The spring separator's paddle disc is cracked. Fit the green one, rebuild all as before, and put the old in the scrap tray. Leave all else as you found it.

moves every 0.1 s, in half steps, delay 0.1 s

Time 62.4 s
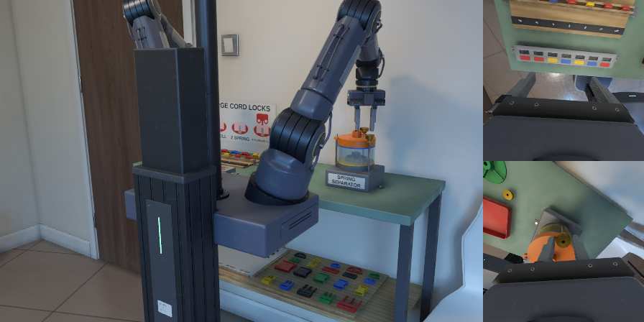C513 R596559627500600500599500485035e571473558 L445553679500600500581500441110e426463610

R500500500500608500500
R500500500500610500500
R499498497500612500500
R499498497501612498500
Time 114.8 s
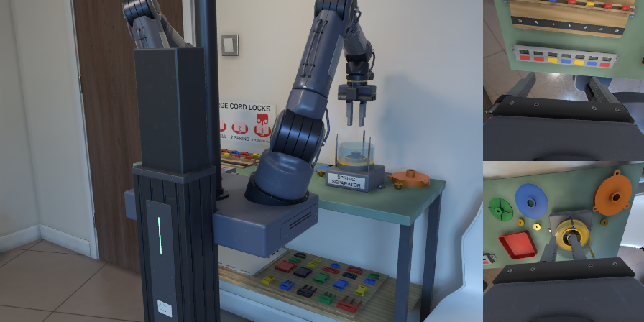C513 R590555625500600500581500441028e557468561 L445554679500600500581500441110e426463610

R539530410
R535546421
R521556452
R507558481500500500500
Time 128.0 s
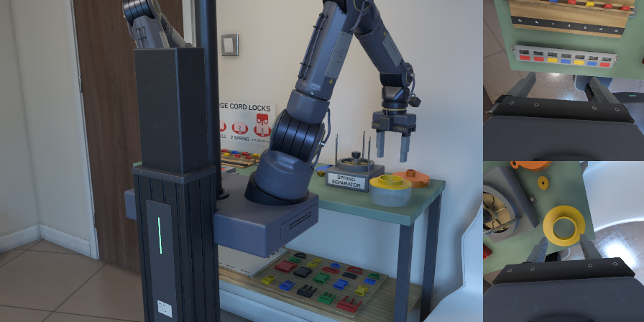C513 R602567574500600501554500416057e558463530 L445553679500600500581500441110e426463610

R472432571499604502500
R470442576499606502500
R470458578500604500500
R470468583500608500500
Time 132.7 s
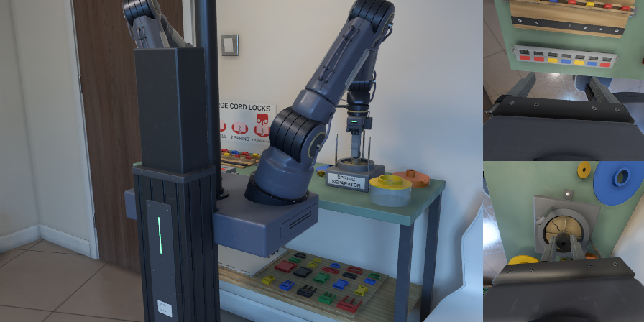C513 R587577615500600500529500596027e577474550 L445554679500600500581500441110e426463610

R501498496501390498500
R501498496501392498500
R501498496500390500500
R501498496500398500510
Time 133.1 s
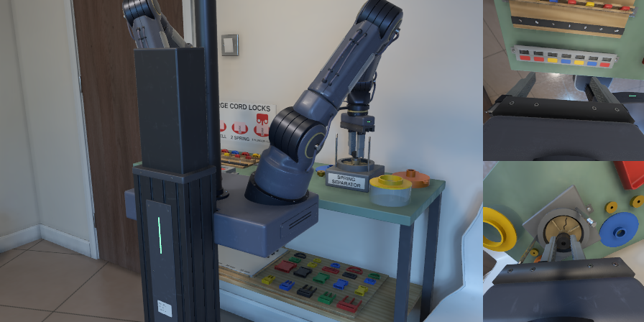C513 R587577614500600500448500585027e581477548 L445554679500600500581500441110e426463610

R501498496500434500508
R501498496500476500500
hold
hold
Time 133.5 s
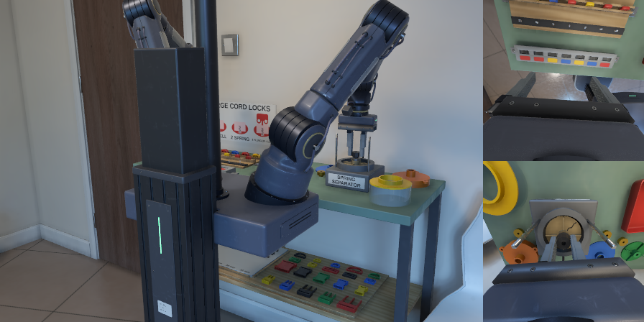C513 R587576614500600500414500550027e584478546 L445554679500600500581500441110e426463610

hold
hold
hold
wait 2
R498498499500546500500
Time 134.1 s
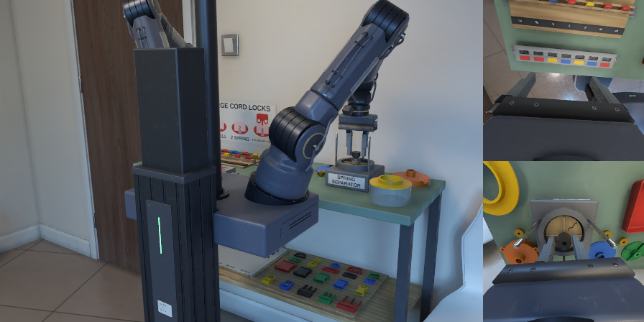C513 R587576614500600500414500551035e584478546 L445554679500600500581500441110e426463610

R498498499500594500500
R501498498500612500500
R499498497500610500500
R498500499500610500500
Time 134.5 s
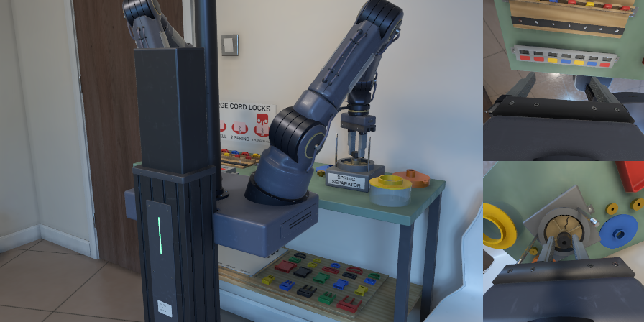C513 R588576614500600500462500593035e581476548 L445554679500600500581500441110e426463610

R499500497500612500500
R501498498500610500500
R501498498500610500500
R499498497500608500500
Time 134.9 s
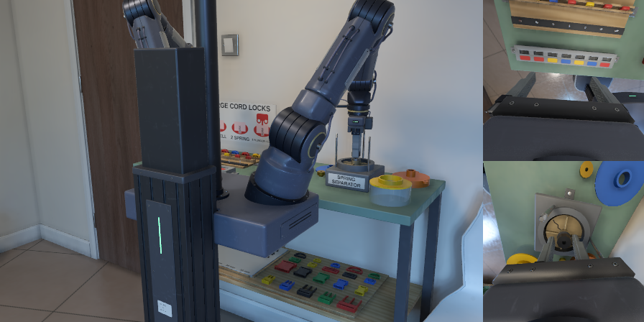C513 R587576614500600500545500589035e576474550 L445554679500600500581500441110e426463610

R498498499500608500500
R498498499500610500500
R501500498500610500500
R501500498500610500500
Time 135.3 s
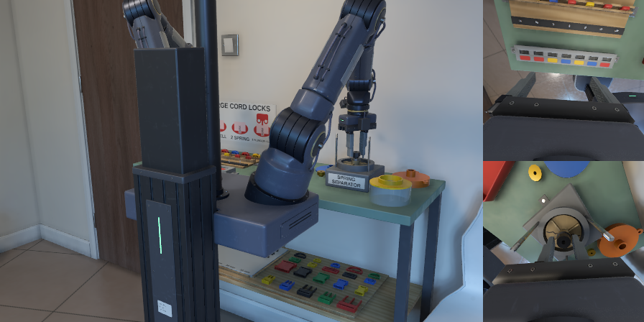C513 R587576614500600500596500527035e572472552 L445554679500600500581500441110e426463610

R499498497500608500500
R499498497500610500500
R499500497502610501500
R500500500502610501500
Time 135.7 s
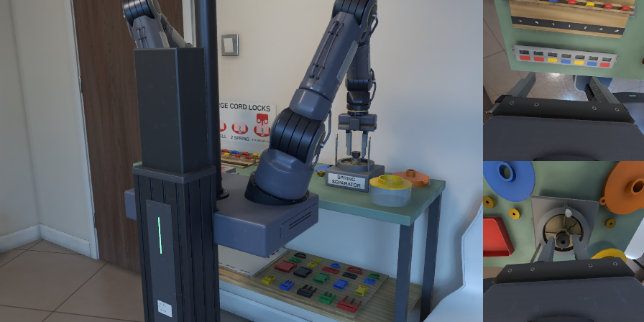C513 R587576614500600500584500446035e568470555 L445554679500600500581500441110e426463610

R499498497500608500500
R499498497500608500500
R499498497500610500500
R501500498500612500500
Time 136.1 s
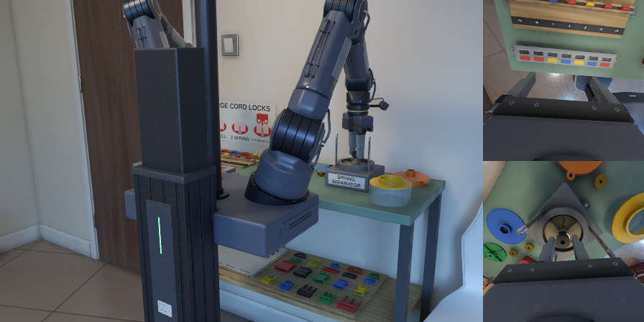C513 R587576614500600500517500401035e563468558 L445554679500600500581500441110e426463610

R500500500502610501500
R498498499502608501500
R499498497500610500487
R499500497500608500500
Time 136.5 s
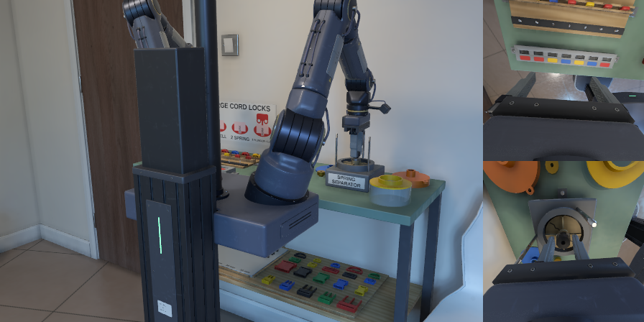C513 R587576614500600500439500421035e557468562 L445554679500600500581500441110e426463610

R501500498500596500500
R501498498500518500500
R501498498500434500500
R499498497500396500500
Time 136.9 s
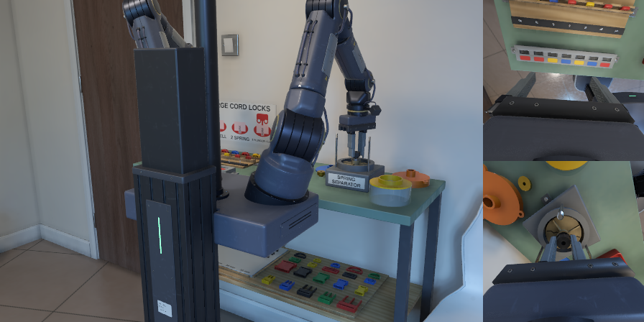C513 R587576614500600500415500448027e552467565 L445554679500600500581500441110e426463610

R499498497500390500500
R499498497500388500492
R499498497500390500500
R500498496500390500500
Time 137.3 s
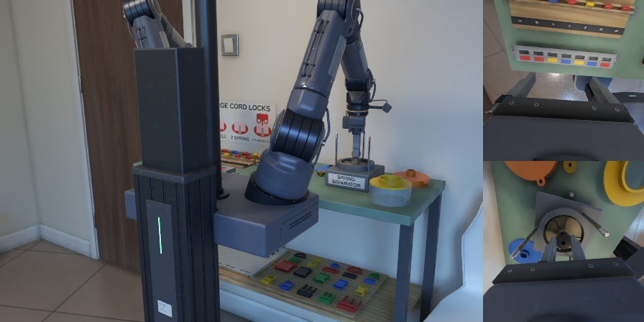C513 R587576614501600500481500402027e559468561 L445554679500600500581500441110e426463610

R500498496500390500500
R500498496500390500500
R500498496500388500500
R500498496500390500500
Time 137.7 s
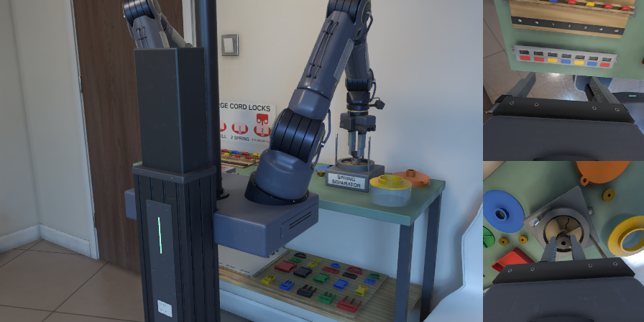C513 R587576615500600500560500420027e564469557 L445554679500600500581500441110e426463610

R500498496500390500500
R500498496500388500500
R500498496498390499500
R500498496498392499500
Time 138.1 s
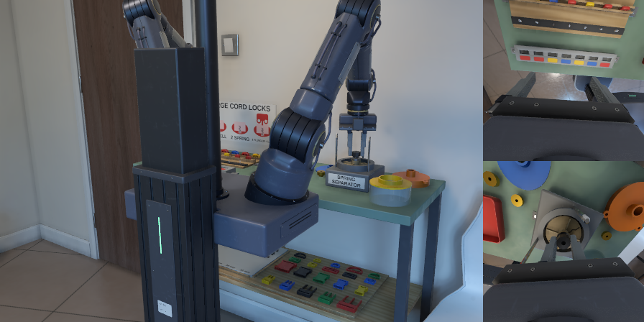C513 R587576615500600501600500491027e569470554 L445554679500600500581500441110e426463610

R500498496500388500500
R500498494500390500500
R500498494500392500500
R500498494501388498500
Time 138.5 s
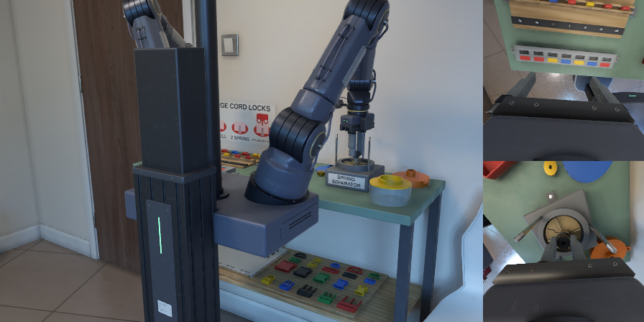C513 R587576615500600500573500568027e574472551 L445554679500600500581500441110e426463610

R500498494501390498500
R501498496499388497500
R501498496499390497500
R501498496500390500500
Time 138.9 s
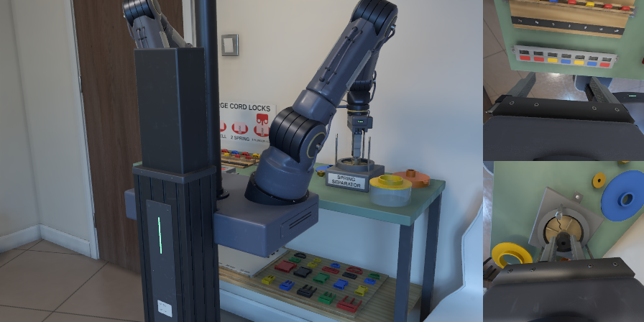C513 R587576615500600500499500600027e578475549 L445554679500600500581500441110e426463610

R501498496500388500500
R501498496500388500500
R501498496500398500510
R501498496500436500508
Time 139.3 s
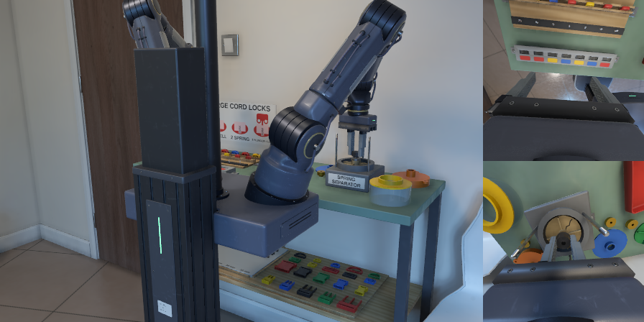C513 R587576614500600500425500566027e582477547 L445554679500600500581500441110e426463610

hold
R501498496500498500500
hold
R498500499
hold
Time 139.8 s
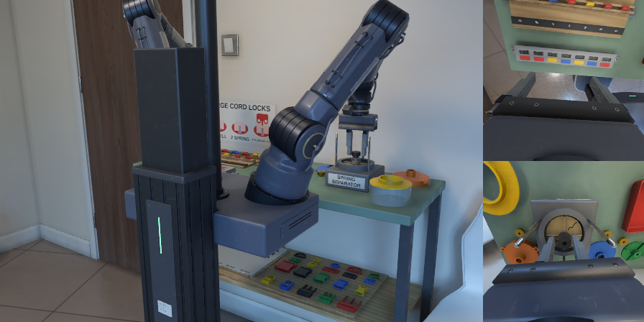C513 R587576614500600500414500551035e584478546 L445554679500600500581500441110e426463610

hold
hold
R499498497500546500500
R499498497500592500500
R500498500500610500500
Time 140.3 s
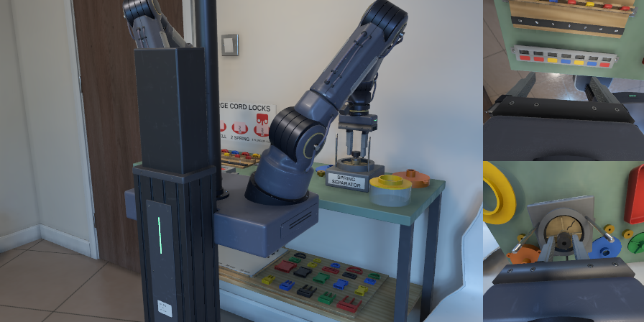C513 R587576614500600500428500569035e583478547 L445554679500600500581500441110e426463610

R500498500500612500500
R499498497500610500500
R499500497500610500500
R499500497500610500500
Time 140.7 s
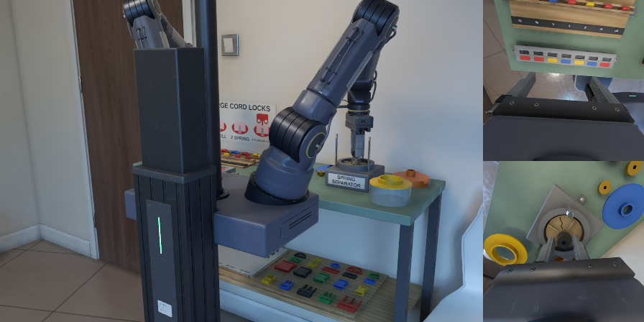C513 R587576614500600500503500600035e579475549 L445554679500600500581500441110e426463610

R501498498500612500500
R501498498500610500500
R498498499500610500500
R498498499500608500500
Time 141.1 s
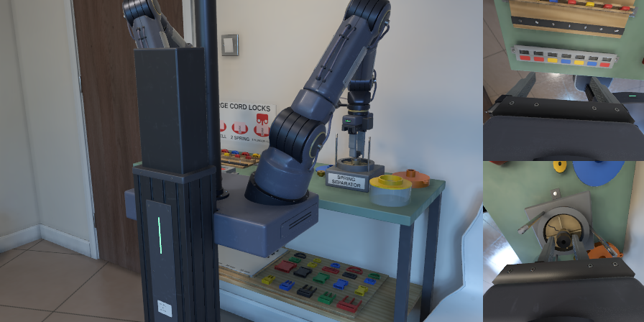C513 R587576614500600500577500564035e574473551 L445554679500600500581500441110e426463610

R499498497500610500500
R499500497500612500500
R499500497500610500500
R501500498500608500500
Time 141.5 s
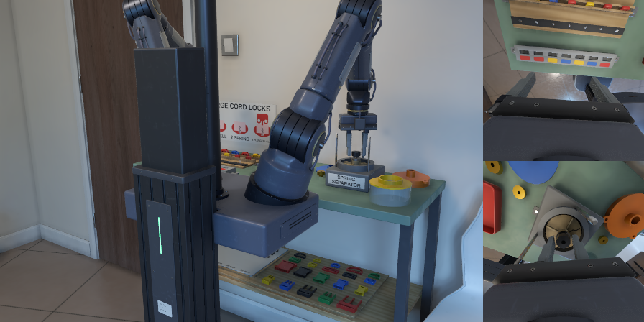C513 R587576614500600500599500486035e570471553 L445554679500600500581500441110e426463610

R501498498500610500500
R499498497502608501500
R499498497502610501500
R499498497500610500500
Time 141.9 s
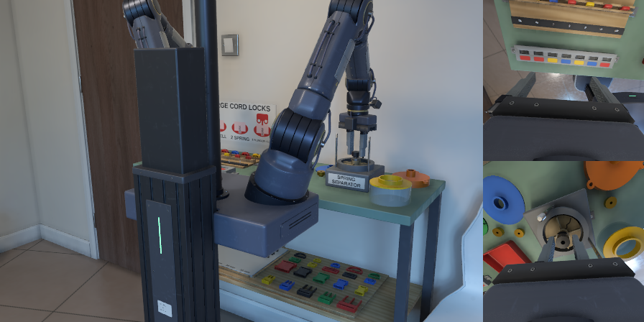C513 R587576614500600500556500417035e565469556 L445554679500600500581500441110e426463610

R500500500500612500500
R500500500500612500500
R499498497500612500500
R499498497502612501500
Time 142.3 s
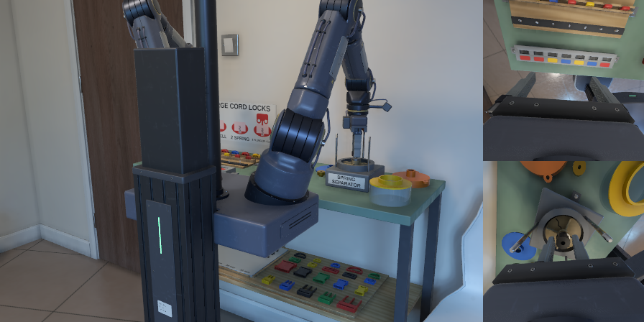C513 R587576614500600500475500403035e560468560 L445554679500600500581500441110e426463610

R501500498502608501487
R501500498500610500500
R499498497500596500500
R499498497500516500500
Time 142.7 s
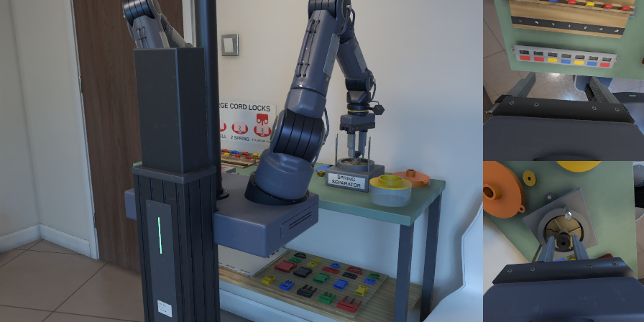C513 R587576614500600500412500452035e554467564 L445554679500600500581500441110e426463610

R499500497500434500500
R499500497500398500500
R499500497500392500500
R499500497500388500492
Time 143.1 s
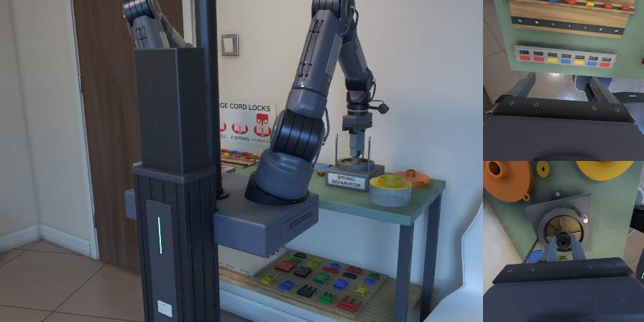C513 R588576614500600500442501418027e556467562 L445554679500600500581500441110e426463610

R499500497500388500500
R499500497500388500500
R498500495500390500500
R498500495500390500500
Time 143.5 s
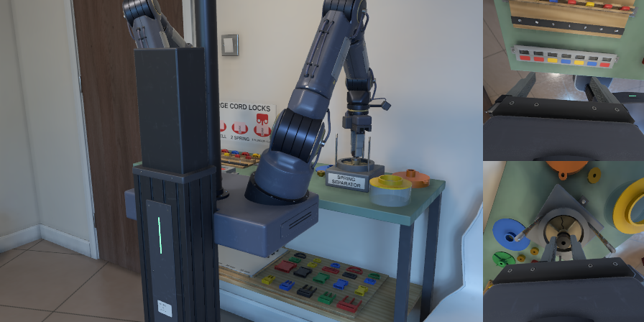C513 R588576615500600500523500403027e562468558 L445554679500600500581500441110e426463610

R498500495500392500500
R498500495498390499500
R498500495498390499500
R498500495500390500500
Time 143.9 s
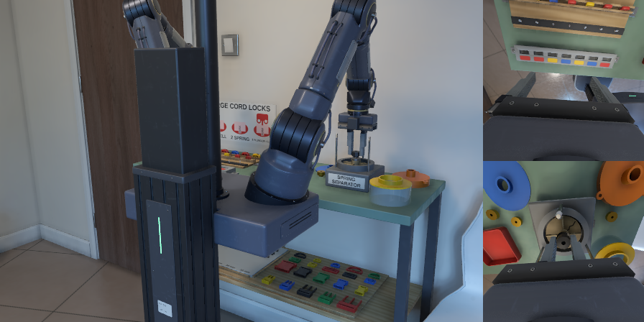C513 R587576615500600501588500452027e567470555 L445554679500600500581500441110e426463610

R500500494498390499500
R500500494498388499500
R500500494500388500500
R500500494500390500500
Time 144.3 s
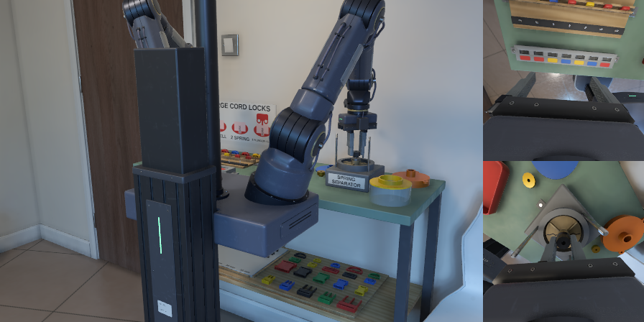C513 R587576615500600500594500533027e572471553 L445554679500600500581500441110e426463610

R500500494499390497500
R500500494501390498500
R502500494500390500500
R502500494500390500500
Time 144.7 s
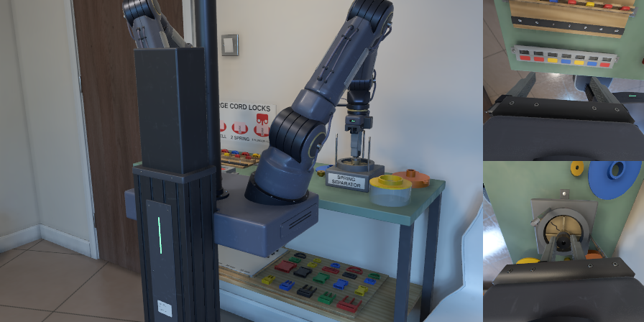C513 R587576615500600500539500592027e576473550 L445554679500600500581500441110e426463610

R501500496501388498500
R501500496501388498500
R501500496500388500500
R501500496500390500500
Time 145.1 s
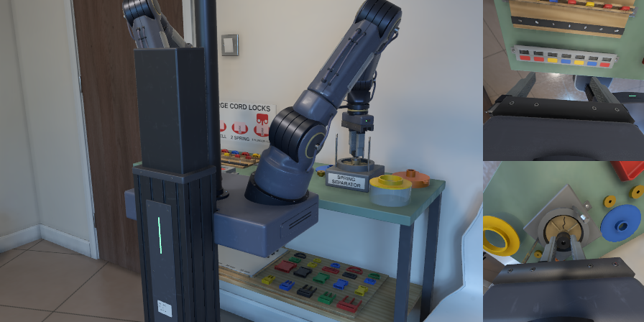C513 R587576614500600500458500591027e580476548 L445554679500600500581500441110e426463610

R501500496501398498510
R501500496500438500508
R501500496500478500500
hold
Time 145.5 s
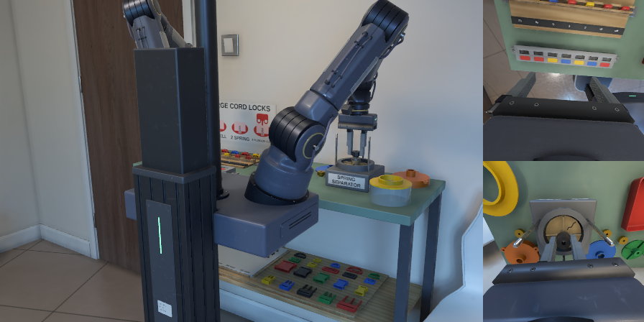C513 R587576614500600500414500551035e584478546 L445554679500600500581500441110e426463610

hold
R498498499
hold
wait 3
R501498498500546500500
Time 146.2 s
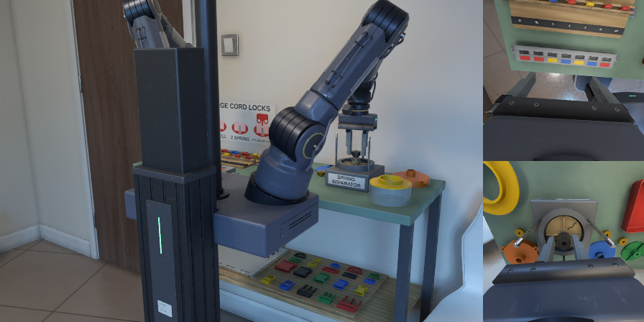C513 R587576614500600500414500551035e584478546 L445554679500600500581500441110e426463610

R501498498500594500500
R498498499500608500500
R498500499500610500500
R499500497500612500500
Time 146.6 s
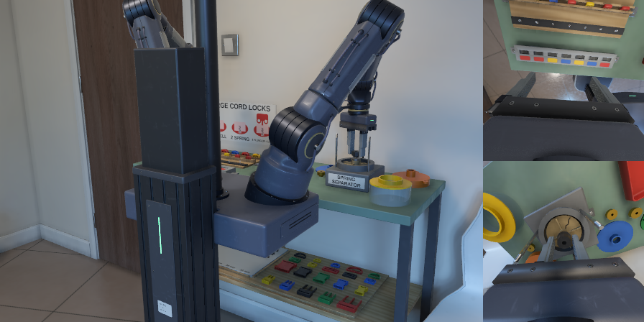C513 R587576614500600500453500588035e581476547 L445554679500600500581500441110e426463610

R501498498500612500500
R499498497500610500500
R498498499500608500500
R499498497500610500500
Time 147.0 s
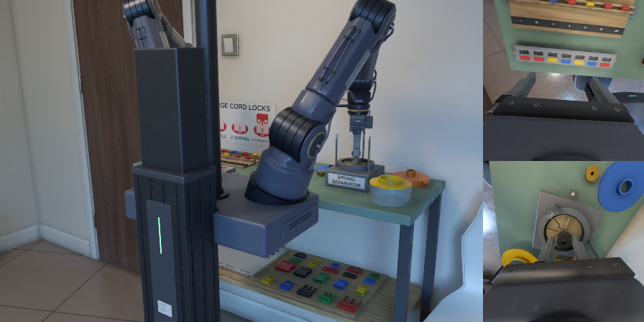C513 R587576614500600500534500594035e576474550 L445554679500600500581500441110e426463610

R501500498500608500500
R499500497500612500500
R498498499500612500500
R500498500500610500500
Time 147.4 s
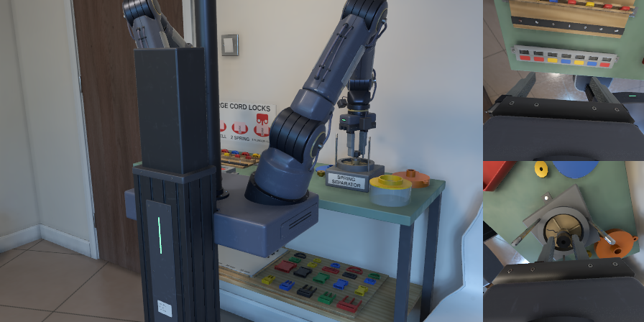C513 R587576614500600500593500537035e572472552 L445554679500600500581500441110e426463610

R501500498500610500500
R499500497500612500500
R499498497500610500500
R501498498500608500500
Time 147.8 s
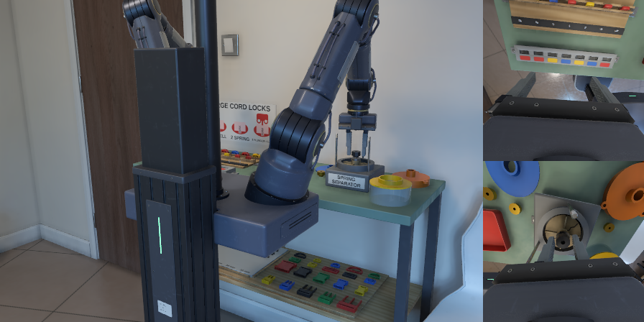C513 R587576614500600500585500447035e567469555 L445554679500600500581500441110e426463610

R501498498500610500500
R499500497502612501500
R499500497502608501500
R499498497500612500500
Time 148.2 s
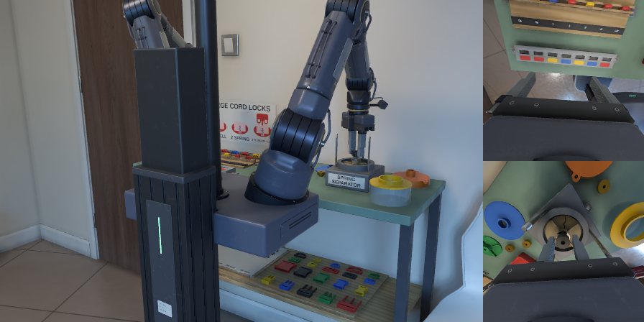C513 R587576614500600500528500404035e563468558 L445554679500600500581500441110e426463610

R498498499500610500500
R498500499500610500500
R501500498500610500487
R501498498500610500500
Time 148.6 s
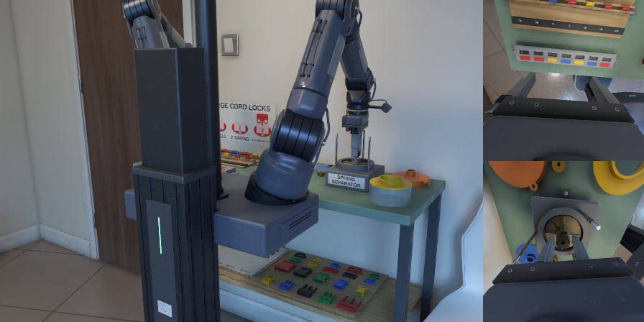C513 R587576614500600500446500416035e557467561 L445554679500600500581500441110e426463610

R499498497500594500500
R499498497500516500500
R501500498500434500500
R499500497500394500500
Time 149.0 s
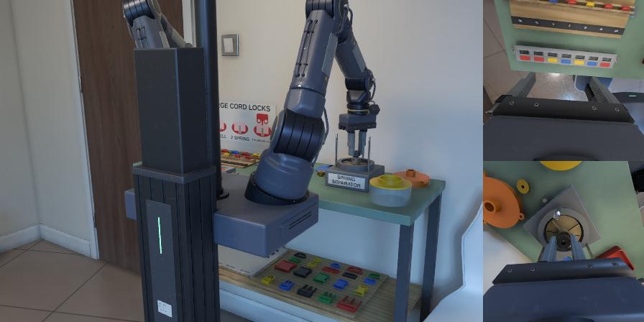C513 R587576614500600500410500456027e553467564 L445554679500600500581500441110e426463610

R499500497500388500500
R499500497500390500493
R499500497500388500504
R499500497500390500500
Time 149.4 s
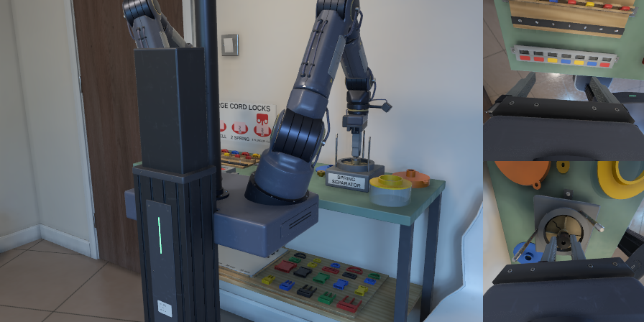C513 R588576614500600500471500404026e559468560 L445554679500600500581500441110e426463610

R498500495500388500500
R498500495500390500500
R498500495500390500500
R500500496500390500500
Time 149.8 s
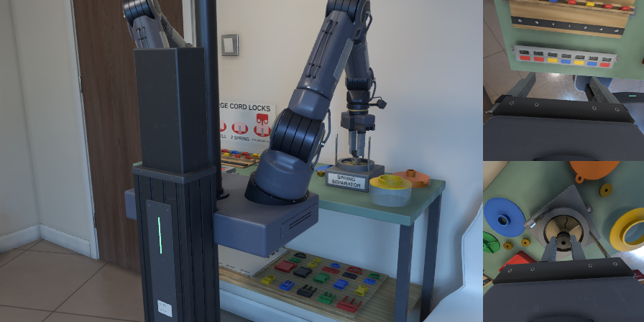C513 R587576615501600501552500415026e564469556 L445554679500600500581500441110e426463610

R500500496498388499500
R500500496498392499500
R500500496500392500500
R500500496498392499500
